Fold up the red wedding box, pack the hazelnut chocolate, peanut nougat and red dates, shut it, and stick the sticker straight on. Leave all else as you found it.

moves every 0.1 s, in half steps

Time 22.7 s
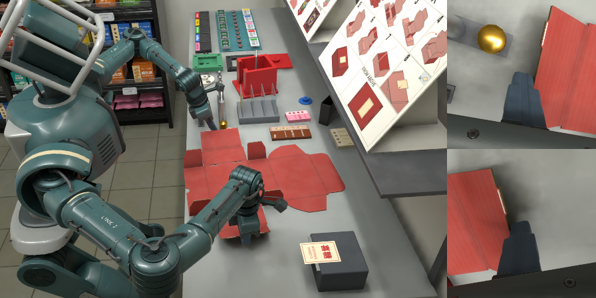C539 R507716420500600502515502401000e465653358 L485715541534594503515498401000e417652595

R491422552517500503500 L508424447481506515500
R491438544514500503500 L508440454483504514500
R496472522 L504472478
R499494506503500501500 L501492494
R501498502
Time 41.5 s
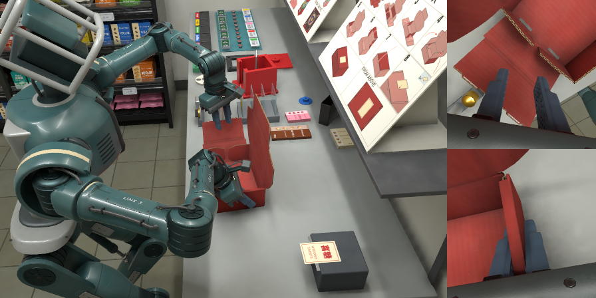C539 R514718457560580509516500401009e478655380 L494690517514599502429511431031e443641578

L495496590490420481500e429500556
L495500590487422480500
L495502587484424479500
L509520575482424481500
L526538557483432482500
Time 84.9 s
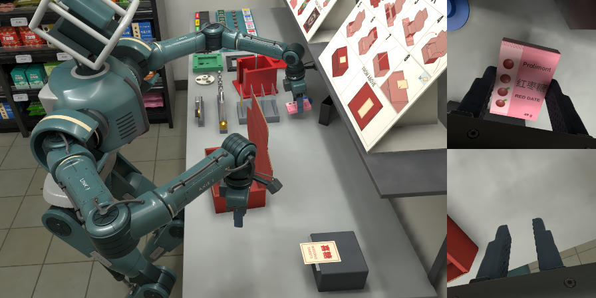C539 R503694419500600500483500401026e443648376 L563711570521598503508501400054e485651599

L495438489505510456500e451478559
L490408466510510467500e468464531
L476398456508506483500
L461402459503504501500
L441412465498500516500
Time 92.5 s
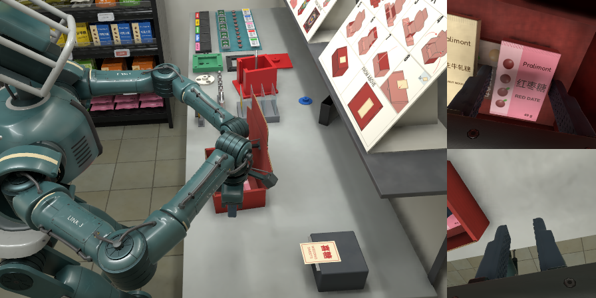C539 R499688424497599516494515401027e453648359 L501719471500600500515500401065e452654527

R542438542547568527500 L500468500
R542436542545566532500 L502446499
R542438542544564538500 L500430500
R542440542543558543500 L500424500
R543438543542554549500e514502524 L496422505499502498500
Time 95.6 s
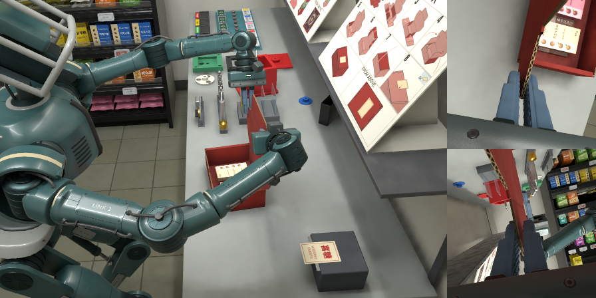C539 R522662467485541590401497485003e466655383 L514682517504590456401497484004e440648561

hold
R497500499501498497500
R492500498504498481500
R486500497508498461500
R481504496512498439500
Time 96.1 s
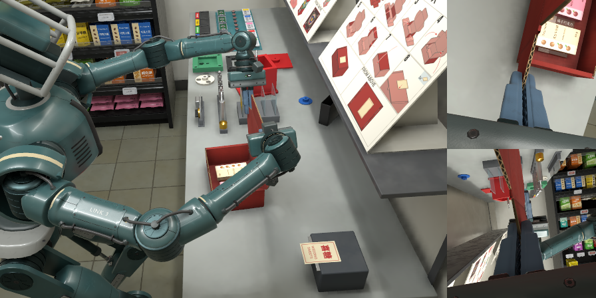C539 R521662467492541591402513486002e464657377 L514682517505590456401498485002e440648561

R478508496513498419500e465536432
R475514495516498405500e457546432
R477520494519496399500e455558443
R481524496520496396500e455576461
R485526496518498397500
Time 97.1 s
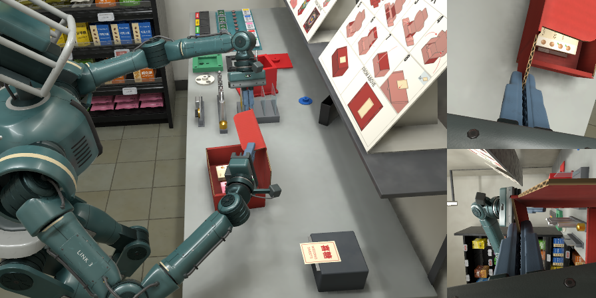C539 R514672466524489596527596504002e442698370 L514682517505590457401498485002e440648561

R503508498506502470500
R500498500501500509500
R497486499492500549500e520442451
R497478499488500575500e532402433
R497474499487498585500
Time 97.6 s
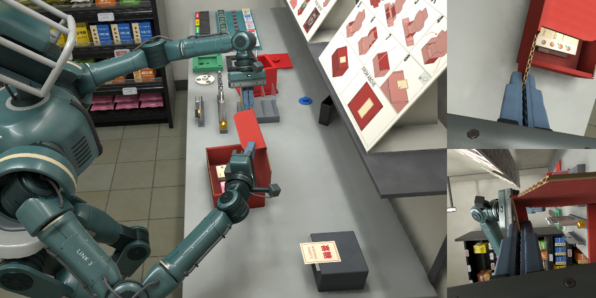C539 R514671466526498596506600501002e445690365 L514682517505590456401498484002e440648561

R502474499486498591500
R506476501484498592500
R506482498488498565500
R502494499496500527500
R499500498499500506500
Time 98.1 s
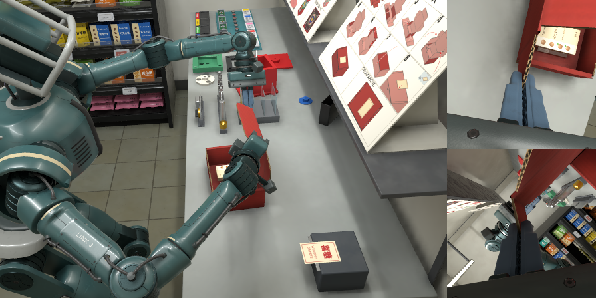C539 R515666466520522595445583492002e453670362 L514682517505590456401498485002e440648561

hold
R500500500500498500514
hold
hold
R500500500
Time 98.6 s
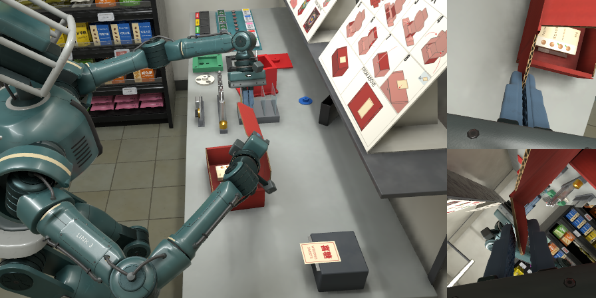C539 R515666466519522596445583492016e453670362 L514682517505590456401498484002e440648561

hold
R496494479
R490488449499500498500
R502484427483490475500e481478467
R521480419463476441514e497464485
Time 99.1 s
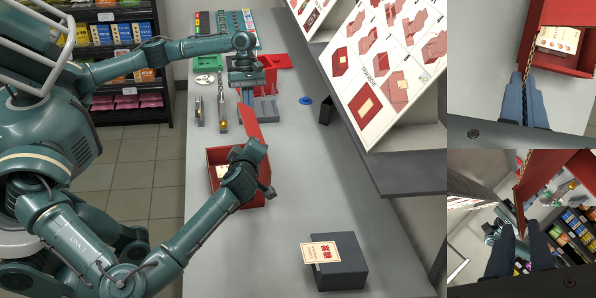C539 R514663456519526595452587486016e449668357 L514682517505590456401498484002e440648561

R526482430452464421500
R520490451449456416500
R516494470449448416500
R514498481451442419500
R514500488453436426500
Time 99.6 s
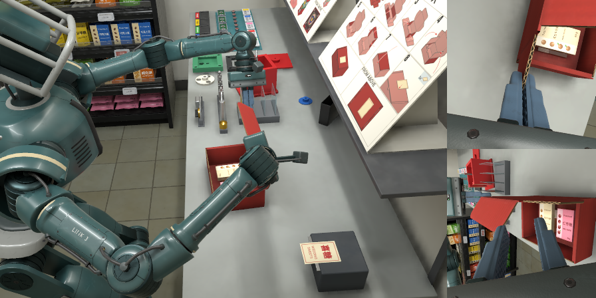C539 R519660444512554583528578445030e455659362 L514682517505590456401498484002e440648561

R516502492454430430500e531456547
R516502494457422435500
R514506496460416440500
R514518503464412449500
R516530509465410458500
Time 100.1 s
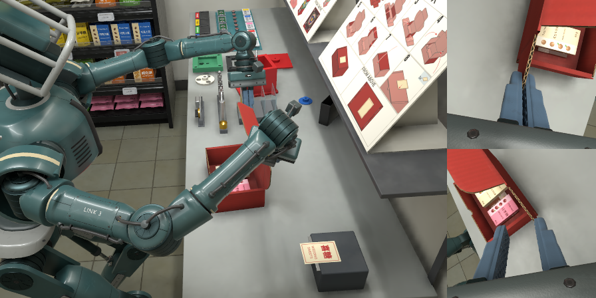C539 R523662442499582557597514481030e464649378 L514682517505590456401498484002e440648561

R511542517473430474500
R504550521484460491500
R501540516493484497500
hold
hold
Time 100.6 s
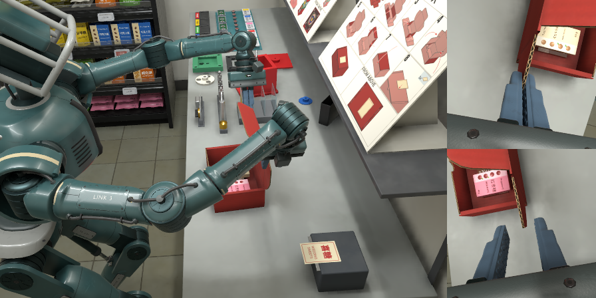C539 R525672445491590543599503516030e468648389 L514682517505590456401497484002e440648561

hold
hold
hold
R495522511500502500500e496512491
R490544521502504499492e495526482
R490546521e498524487
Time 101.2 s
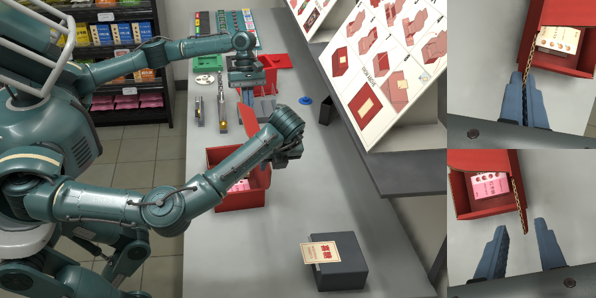C539 R524676448492590543599502514030e467651387 L514682517505590456401498484002e440648561

R496534515
R498520508500500500492
hold
R500500500500500500494
hold
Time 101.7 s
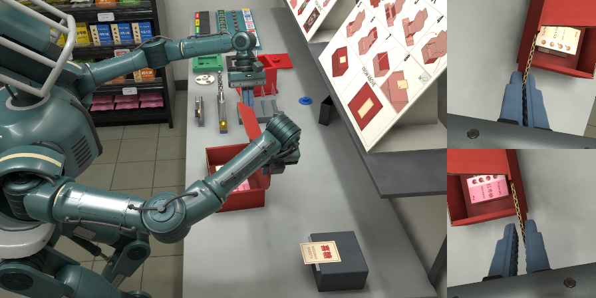C539 R523681450492590544599502514006e467653387 L514682517505590456401498484002e440648561

R500498500500500500497
hold
hold
R498498501499504498500 L500500500500498500500
R493498500499520498497 L496500498502482499500
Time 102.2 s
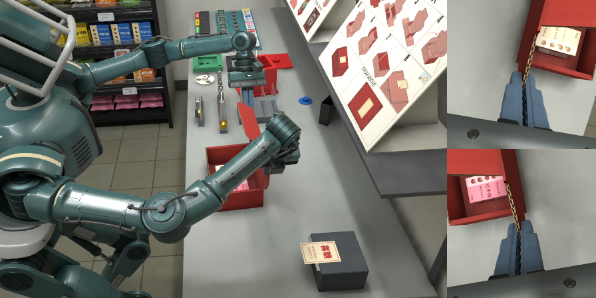C539 R523681450493590543599502512002e467653386 L514682517505590456401498484002e440648561

R486500500500538500500 L491500497502464499500
R478500503498558501500 L483500492503444501500
R474500505498576501500 L479500490503426501500e460492548
R473500510498582501500 L479500483503416501500e467480537
R474500515498584501500 L481500479504412502500
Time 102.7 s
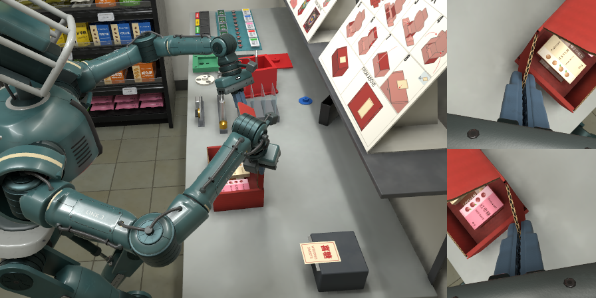C539 R517681451518590539590501456002e462655374 L510681515528590467426499433002e431647573

R476498518497588502500 L483500475501412502500
R478500522497586502500 L488500474501414502500
R484500523497584502500 L492500474501416502500
R489500524498580501500 L497500473501420502500
R493500522499570503500 L499500477500432500500e531476456
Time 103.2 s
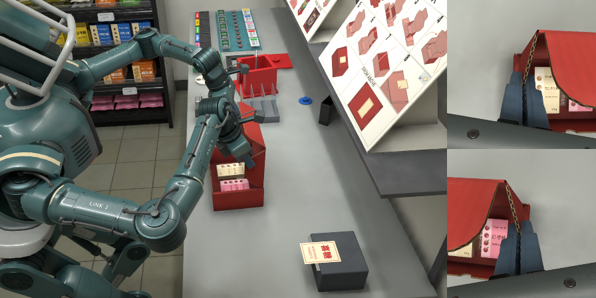C539 R512681457541590513530500405002e466651382 L506681508542591499497500400002e435641567

R494502516501554497500e512488543 L498502482501446497500
R482510505504532481500e502496506 L485508488503466479500
R469518497508514461500 L470518494507486460500
R461524492508506454500 L465524497508496451500
R464528493507504452500 L466528499508498451500
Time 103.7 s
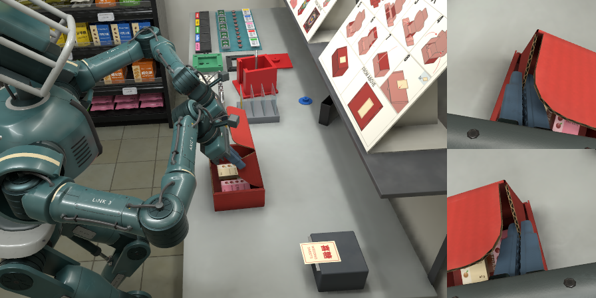C539 R506684459564577504504502400002e466652383 L501685504562577513523498403002e435641566

R468532492508502451500 L468532499510498450500
R471536493510500453500 L470534498508498451500
R474536493508500458500 L476534499509498456500e509538492
R478530496507500464500 L481532501508498461500e513536487
R486520497506500477500 L489520502503496476500
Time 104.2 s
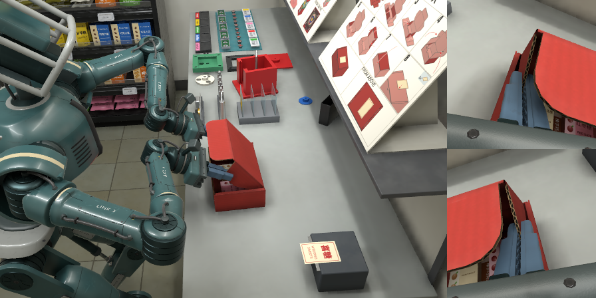C539 R499692458591542507505505400002e465662381 L493693503589542515520493402002e436650567

L497508502502496492500
hold
hold
L502500503503498501516
hold
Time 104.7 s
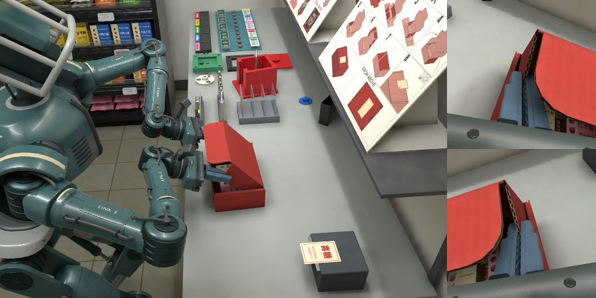C539 R498693458592539507505506400002e464663381 L493694503591539516521493402007e436652567

R497500499
hold
L497500499
L477490494
L456480495501500502500
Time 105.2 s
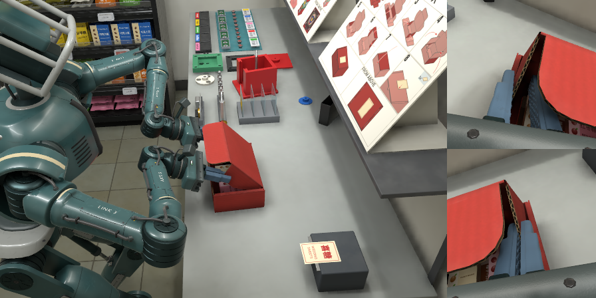C539 R498693458592539508506507400002e464663381 L491693503590539517521493402018e436652567

L464478526509506511500
L483482562520512523534e444452556
L495474561533522538500
L499464542543532551500
L502456525544538555500
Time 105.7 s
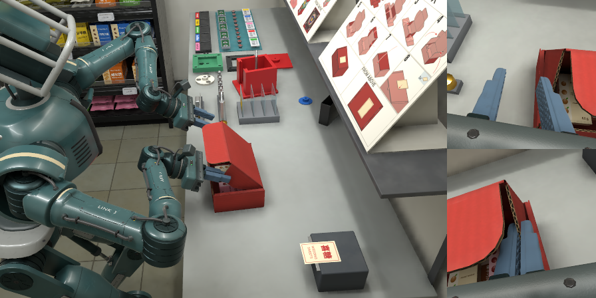C539 R498693458592539508506506400002e464664381 L486686514580558515503521402041e424638578

L504450514541544554500
L507450503535548553500
L508454487533552553500
L512462471529556551500
L514472460524560551500
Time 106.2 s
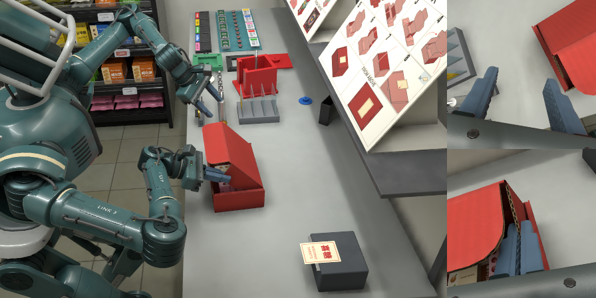C539 R498693458592539508506506400002e464664381 L488673513551586509446540426052e423624574

L512482453519562550500
L510488450515564548500
L509494448508566545500e551498435
L508500444504564543500
L509508427503546529500
